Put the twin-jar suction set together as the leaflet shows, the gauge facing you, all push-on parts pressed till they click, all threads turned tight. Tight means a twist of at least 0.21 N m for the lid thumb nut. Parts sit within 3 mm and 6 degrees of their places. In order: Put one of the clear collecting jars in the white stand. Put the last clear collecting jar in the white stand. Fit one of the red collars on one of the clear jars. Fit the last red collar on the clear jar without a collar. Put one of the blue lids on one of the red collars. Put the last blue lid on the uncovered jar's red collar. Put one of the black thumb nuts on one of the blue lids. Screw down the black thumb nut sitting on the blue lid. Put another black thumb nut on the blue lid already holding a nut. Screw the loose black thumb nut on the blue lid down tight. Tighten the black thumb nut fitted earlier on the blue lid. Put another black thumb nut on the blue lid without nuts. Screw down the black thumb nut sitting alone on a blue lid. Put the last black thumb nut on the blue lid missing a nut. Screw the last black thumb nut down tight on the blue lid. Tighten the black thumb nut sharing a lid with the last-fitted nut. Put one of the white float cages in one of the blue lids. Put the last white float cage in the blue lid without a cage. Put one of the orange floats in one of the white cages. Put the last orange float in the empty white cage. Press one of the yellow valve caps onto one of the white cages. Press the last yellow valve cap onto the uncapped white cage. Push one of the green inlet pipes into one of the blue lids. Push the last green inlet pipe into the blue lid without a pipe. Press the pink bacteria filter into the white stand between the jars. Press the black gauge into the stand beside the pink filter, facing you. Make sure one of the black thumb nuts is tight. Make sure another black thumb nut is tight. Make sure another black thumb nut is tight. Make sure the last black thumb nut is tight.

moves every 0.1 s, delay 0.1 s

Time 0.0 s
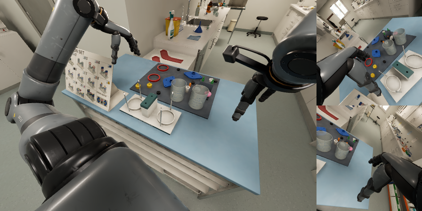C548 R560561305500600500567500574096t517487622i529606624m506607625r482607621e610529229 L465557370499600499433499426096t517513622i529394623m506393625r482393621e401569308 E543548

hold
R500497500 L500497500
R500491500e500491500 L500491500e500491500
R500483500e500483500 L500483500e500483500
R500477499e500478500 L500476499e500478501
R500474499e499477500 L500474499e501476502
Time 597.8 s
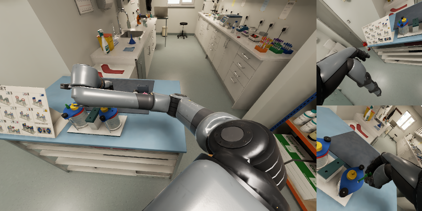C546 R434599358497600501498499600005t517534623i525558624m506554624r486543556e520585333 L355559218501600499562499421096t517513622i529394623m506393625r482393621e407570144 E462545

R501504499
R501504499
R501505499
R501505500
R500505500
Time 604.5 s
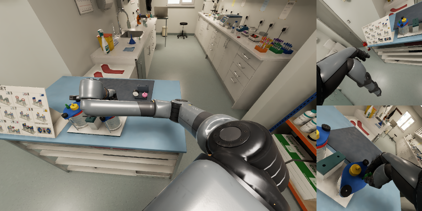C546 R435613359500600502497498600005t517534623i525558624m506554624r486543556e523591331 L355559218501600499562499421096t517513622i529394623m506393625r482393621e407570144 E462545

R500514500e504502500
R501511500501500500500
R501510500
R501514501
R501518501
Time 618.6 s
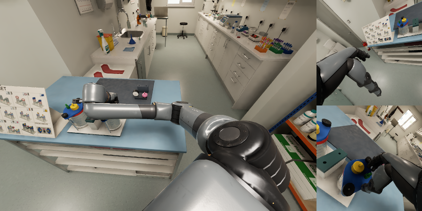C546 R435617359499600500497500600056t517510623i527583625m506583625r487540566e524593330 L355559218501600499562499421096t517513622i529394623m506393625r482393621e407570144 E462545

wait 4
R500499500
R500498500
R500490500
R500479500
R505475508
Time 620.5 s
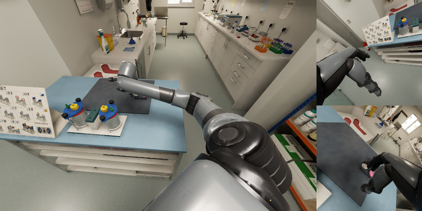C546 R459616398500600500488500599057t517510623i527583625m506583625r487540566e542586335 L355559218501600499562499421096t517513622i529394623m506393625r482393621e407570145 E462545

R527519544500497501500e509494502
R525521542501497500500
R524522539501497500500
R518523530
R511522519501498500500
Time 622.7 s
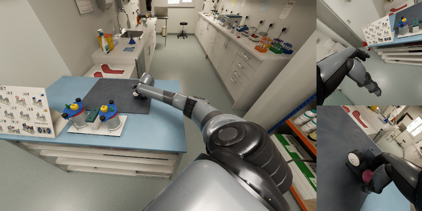C546 R473645424500600500480500598057t517510623i527583625m506583625r487540566e540589334 L355559218501600499562499421096t517513622i529394623m506393625r482393621e407570144 E462545

Rm500495500
Rt500505500i500495500m500495500
Rt500504500i500495500m500495500
Ri500495500m500495500
Rt500503500i500495500m500495500
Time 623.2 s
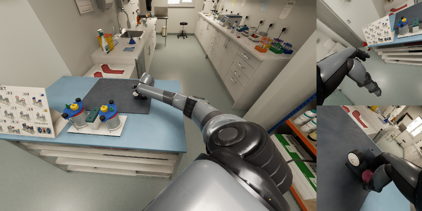C546 R473645424500600500480500598042t517518623i526577625m506576625r487540566e540589334 L355559218501600499562499421096t517513622i529394623m506393625r482393621e407570144 E462545

Rt500503500i500495500m500495500
Rt500499500i500495500m500499500
Rt500504499i500498499m500498499
Rt501512498i500496499m500495498r500500498
Rt502520496i499493498m500492497r500500497
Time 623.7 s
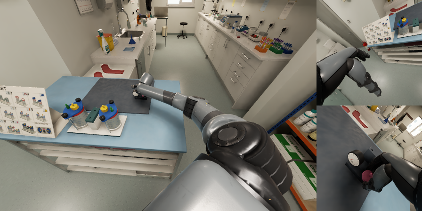C546 R473645424500600500480500598038t517518624i526571625m506572625r487540566e540589334 L355559218501600499562499421096t517513622i529394623m506393625r482393621e407570144 E462545

Rt501515497i500494499m500494498
Ri499493499m500492498r500500497
R500497500r500500497
R500486500
R499474499t501515498i499492499r500500497
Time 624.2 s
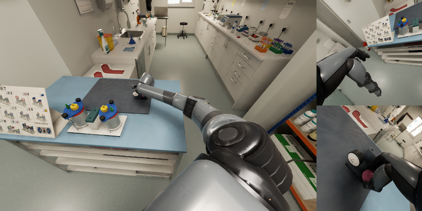C546 R473645424500600500480500598035t517521623i526572625m506572624r487540562e540589334 L355559218501600499562499421096t517513622i529394623m506393625r482393621e407570144 E462545

R493465495500499500500e506488506
R486461489500498500500t501516497r500501497e503487507
R478463482499498500500t502517496i499492498m500491497
R470468477499498500500t502518496i499491498r500501498
R465473474500497500500t502520495i499490497m500490497r500501499
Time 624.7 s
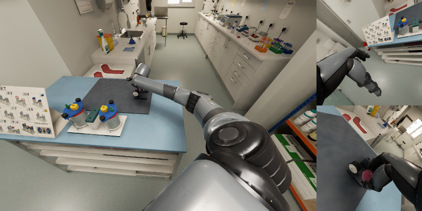C546 R467627419499600500478500598034t516521624i526571625m506572624r487541558e542584336 L355559218501600499562499421096t517513622i529394623m506393625r482393621e407570144 E462545

R464477472500497500500t502521495r500501499
R463481471500497499500r500501499
R462483470500498499500
R461485470499498500500e478495500
R461486470499497500500
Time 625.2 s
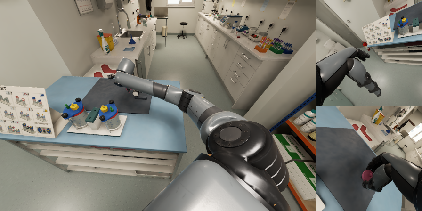C546 R447615404500600500474500597034t517521623i526571624m506572624r486542556e532583337 L355559218501600499562499421096t517513622i529394623m506393625r482393621e407570144 E462545

R461488470500497500500
R461490469500497500500
R460492468500497500500
R460494469500497500500
R460497468
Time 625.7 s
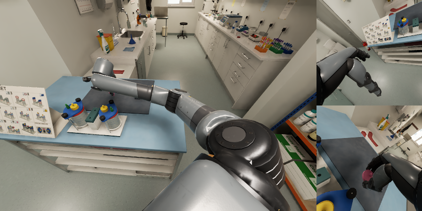C546 R426609387500600500469500595034t517521623i526571624m506572624r486542556e518581335 L355559218501600499562499421096t517513622i529394623m506393625r482393621e407570144 E462545

R460500469500498500500e470494489
R462505471500497500500e472493489
R467510473
R477516481500498501500
R488517491
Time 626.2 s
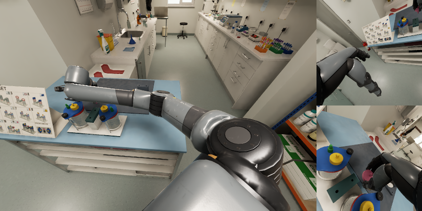C546 R405611371501600499465501594034t517521623i526571624m506572624r486542556e502578329 L355559218501600499562499421096t517513622i529394623m506393625r482393621e407570145 E462545

R497512497
hold
hold
hold
R500500500
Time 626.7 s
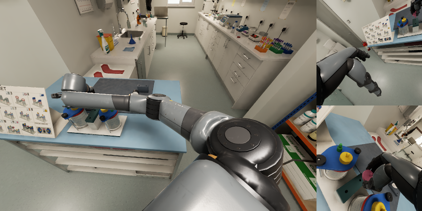C546 R402615368500600500464500593034t517521623i526571624m506572624r486542556e500580327 L355559218501600499562499421096t517513622i529394623m506393625r482393621e407570144 E462545

R500502500500500499500
R500505501
R500505501500500499500
R501505500
R500505500
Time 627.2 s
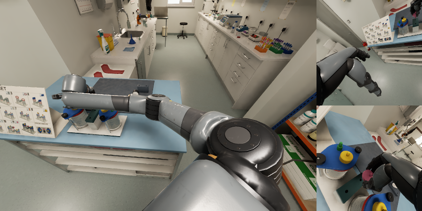C546 R402617369501600500464501593034t517521623i526571624m506572624r486542556e499580326 L355559218501600499562499421096t517513622i529394623m506393625r482393621e407570144 E462545

R500506500
R500506500
R500506500
R500505500
R501505499
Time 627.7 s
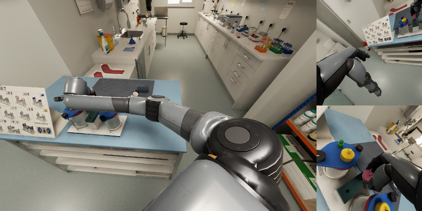C546 R402620369501600500464501593034t517521623i526571624m506572624r486542556e499581326 L355559218501600499562499421096t517513622i529394623m506393625r482393621e407570144 E462545

R501506499
R500500500
hold
hold
hold
